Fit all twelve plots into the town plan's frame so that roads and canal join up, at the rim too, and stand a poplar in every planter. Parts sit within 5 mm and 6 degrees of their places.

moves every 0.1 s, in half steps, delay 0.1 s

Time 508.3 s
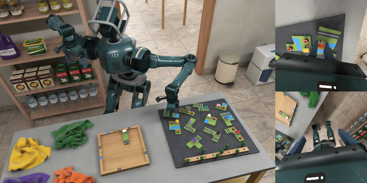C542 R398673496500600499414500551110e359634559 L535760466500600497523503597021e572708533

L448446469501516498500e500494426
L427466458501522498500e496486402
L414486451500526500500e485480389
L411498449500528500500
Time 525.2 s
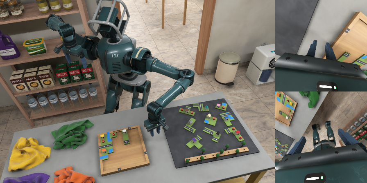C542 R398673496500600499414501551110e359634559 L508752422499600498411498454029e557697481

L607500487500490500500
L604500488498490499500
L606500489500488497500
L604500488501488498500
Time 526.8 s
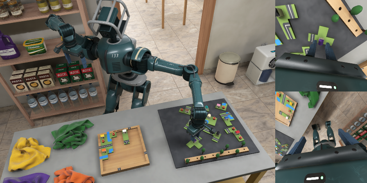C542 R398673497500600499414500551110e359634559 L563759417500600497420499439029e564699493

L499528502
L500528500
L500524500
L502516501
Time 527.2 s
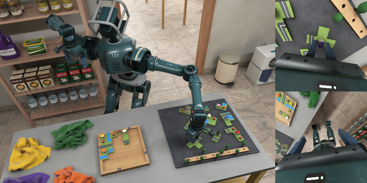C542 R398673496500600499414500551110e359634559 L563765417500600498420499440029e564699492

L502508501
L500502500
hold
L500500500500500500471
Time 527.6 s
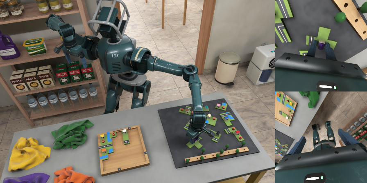C542 R398673497500600499414500551110e359634559 L563767417500600498420499440029e564699492

hold
L500500500
hold
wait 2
L500484500
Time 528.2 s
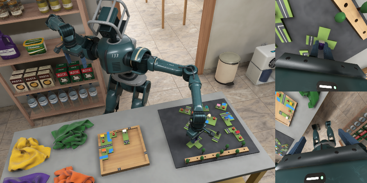C542 R398673497500600499414500551110e359634559 L563767417500600498420499440017e564699492

L498466499
L497448498500502500500
L491438498500506500500
L477440498500518500500
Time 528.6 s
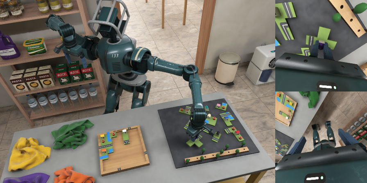C542 R398673496500600499414500551110e359634559 L562758417500600498420498440017e564699493

L464452495500528500500
L452470494500536500500
L449486495499538502500
L449494495499538502500
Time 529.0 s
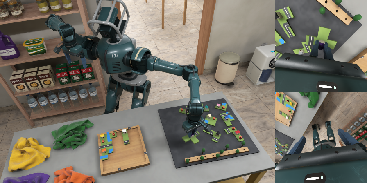C542 R398673496500600499414500551110e359634559 L555749416500600497410499456017e564698492

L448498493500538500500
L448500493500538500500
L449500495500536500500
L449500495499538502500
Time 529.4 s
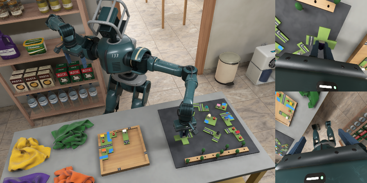C542 R398673496500600499414500551110e360634559 L542749414499600497401499487017e561698488

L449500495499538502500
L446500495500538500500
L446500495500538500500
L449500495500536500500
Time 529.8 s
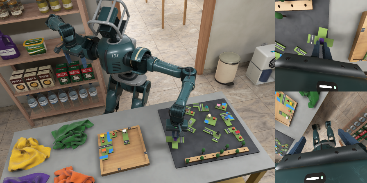C542 R398673497500600499414500551110e360634559 L532749413499600497401499513005e560698485

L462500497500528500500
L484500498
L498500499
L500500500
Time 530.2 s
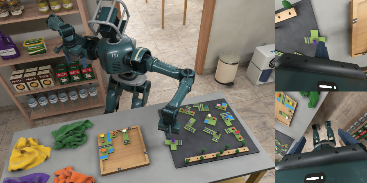C542 R398673496500600499414500551110e360634559 L524749412499600497405500532000e557698482

hold
L500500500500500500528
L511500506500498500500
L522500511500494500500
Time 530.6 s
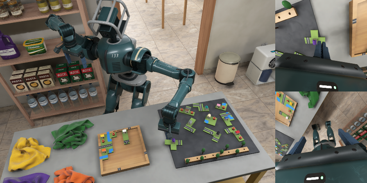C542 R398673496500600499414500551110e359634559 L524749413498600497405499532008e557698482

L531506515500486500500
L532516517501480498500
L525528513501478498500
L514536508500480500500
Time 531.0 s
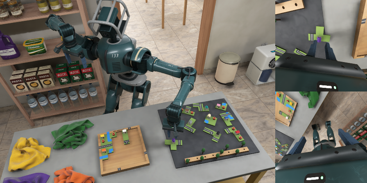C542 R398673497500600499414500551110e359634559 L531751416499600497402500521028e560698486

L508538506500484500500
L503534502500488500500
L500520500
hold
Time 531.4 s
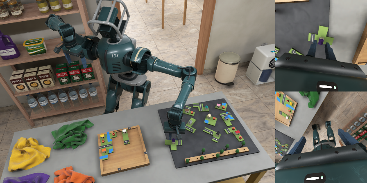C542 R398673496500600499414500551110e359634559 L532759417499600497400500510028e561698487

L500500500
hold
L500502500
L502508501
L502518504
L502526504500498500500
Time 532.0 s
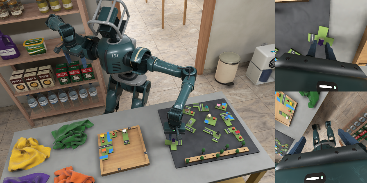C542 R398673497500600499414500551110e359634559 L532759417499600497400500510028e561698487

L500530500
L500524500
L500518500
hold
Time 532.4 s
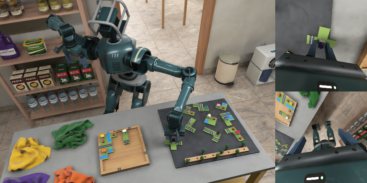C542 R398673496500600499414500551110e359634559 L533765417499600497400500509028e561699487

hold
L500500500500500500472
hold
hold
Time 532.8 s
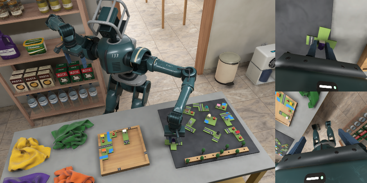C542 R398673496500600499414500551110e359634559 L533766417499600497400500509026e561699487

hold
hold
hold
L500486500
L498468499
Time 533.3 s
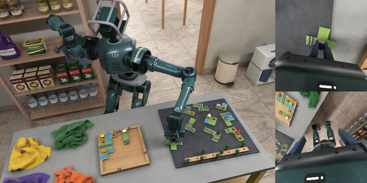C542 R398673496500600499414500551110e359634559 L533766417499600497400500509017e561699487

L496450499500502500500
L493438500500506500500
L482444497500518500500
L470454493500530500500
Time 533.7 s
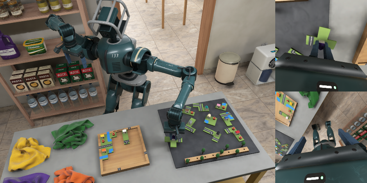C542 R398673496500600499414500551110e359634559 L532756417499600497401500511017e561698488

L457470491501536498500
L450482490500536500500
L450492490500536500500
L450496490500536500500
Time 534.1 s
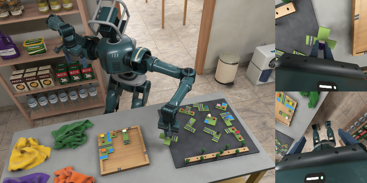C542 R398673496500600499414500551110e359634559 L522749415499600497408500538017e557698482

L447500491500538500500
L446500489500538500500
L447500491500536500500
L448500489499536502500e476496472
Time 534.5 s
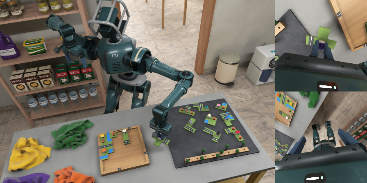C542 R398673496500600499414500551110e360634559 L511749413499600497420501560017e553698477

Re497498500 L448500489499536502500e473492473
L447500491500536500500
L447500491500538500500
L449500492500538500500
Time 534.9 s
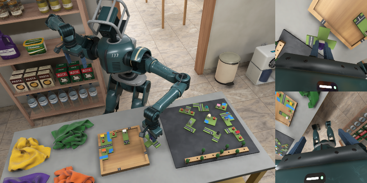C542 R398673497500600499414500551110e359634559 L500749411498600497440501580017e547697471

L450500490500536500500
L452500491500532500500
L456506492500530500500
L463514493500526500500
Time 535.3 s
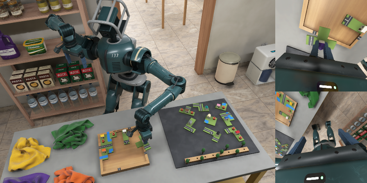C542 R398673496500600499414500551110e359634559 L487749409498600498466501594017e539698464

L474528495500518500500
L482538497500512500500
L491536498
L497528500
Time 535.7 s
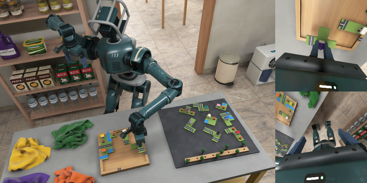C542 R398673496500600499414500551110e359634559 L482756408498600498479502598017e536700462

L500516500
hold
L500500500
hold
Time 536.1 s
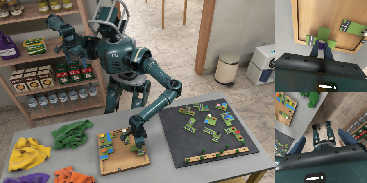C542 R398673496500600499414500551110e359634559 L482758408498600498478502598017e536700462

L502502501
L502510501
L500516500
L500518500
L500516500
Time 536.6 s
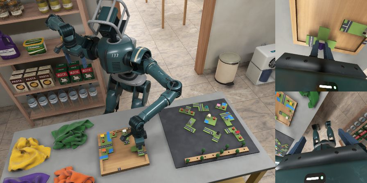C542 R398673496500600499414500551110e359634559 L482761408498600498478502598017e536701462

L500512500
L502510501
L502508501
L503506500
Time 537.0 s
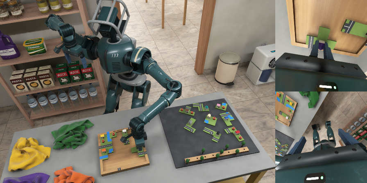C542 R398673496500600499414500551110e359634559 L482764408498600498478502598017e536702462

hold
hold
L500502500500500500510
L500502500500500500508
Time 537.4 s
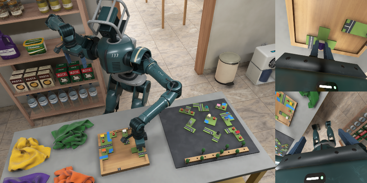C542 R398673497500600499414501551110e359634559 L482764408498600498478501598017e536702462

hold
hold
L500490500
L500474500
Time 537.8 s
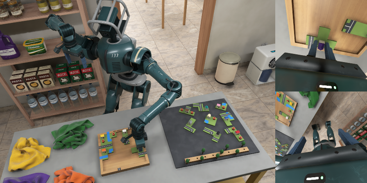C542 R398673496500600499414500551110e359634559 L482764408498600498478501598025e536702462

L505456504500500500503
L514446511
L534450528500506500500
L560470550500514500500
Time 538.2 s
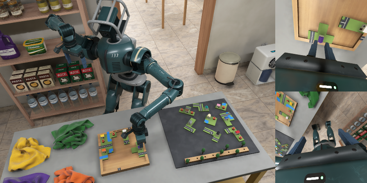C542 R398673496500600499414501551110e359634559 L485754410498600498479502598025e538700463

L577488564500518500500
L583498569501520498500
L583502569503520500500
L583502569503520500500
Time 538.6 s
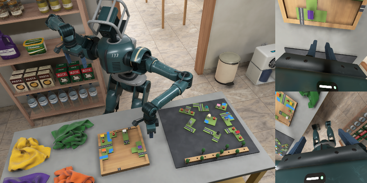C542 R398673496500600499414501551110e359634559 L504752425498600497495503600028e557698481

L585500570501522498500e559498589
Re503504500 L583500569500522500500e551504595
L583500569502520501500e543502599
L583500569503520500500e536500602
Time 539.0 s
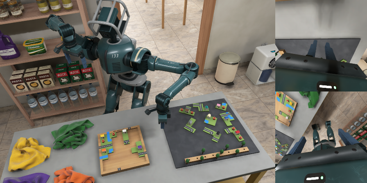C542 R398673496500600499414501551110e360635559 L520752439499600497509503600028e566698496

L585502570501520498500e528500606
L583500569501520498500e520502604
L583500569500520500500e511502606
L581502568500522500500e502500601
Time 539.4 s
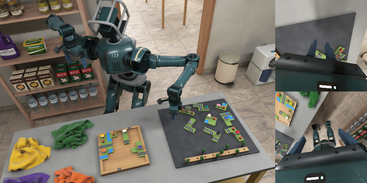C542 R398673497500600499414500551110e359635559 L541752456500600497526503597028e572698526

L578502566501520498500e495500594
L573500559501518498500e492500581
L563506549502516501500e490500567
L552516541502512501500e491500553
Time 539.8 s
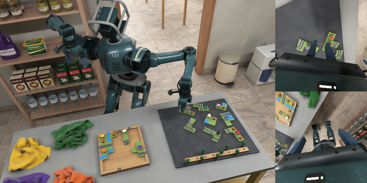C542 R398673497500600499414501551110e359635559 L557752469501600497539503592028e571698544

L537528530501506498500e494502535
Re500500500 L520534517e496506519
L507528508500502500500
L502512501
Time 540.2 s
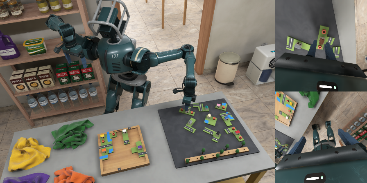C542 R398673497500600499414500551110e360635559 L563759474501600497542502591028e569699550

hold
hold
L502510501500498500500
L500520503
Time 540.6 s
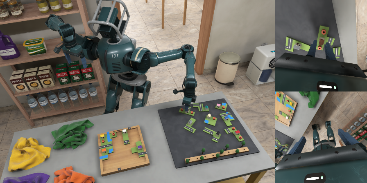C542 R398673497500600499414500551110e359635559 L563760474501600497542502591028e569700550

L500526503
L500526500
L501522498
L500516500
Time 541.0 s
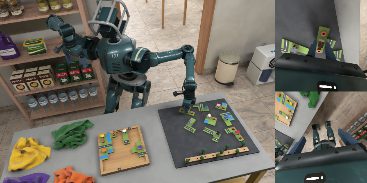C542 R398673497500600499414501551110e359635559 L563765474501600497542502591028e569700550

L498508499
hold
L500500500
L502500501500500500472
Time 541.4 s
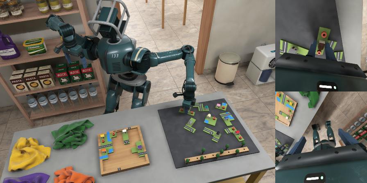C542 R398673496500600499414501551110e359635559 L563766474501600497542502591028e569700549

hold
L500500500
hold
hold
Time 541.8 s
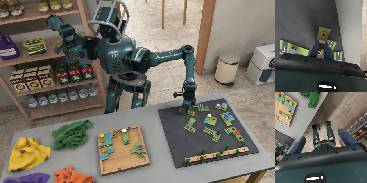C542 R398673497500600499414500551110e359635559 L563766474501600497542502591017e569700549

hold
L500486500e499506502
L500468500
L498452499
L495440494
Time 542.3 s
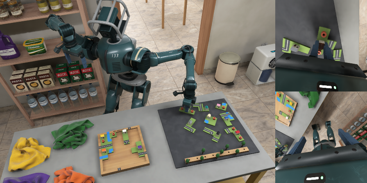C542 R398673496500600499414500551110e359634559 L563762474501600497542502591017e569701550

L478438476501496498500
L458448456501490498500e512494444
L440468440500486500500e513502422
L430488430500484500500e512500407
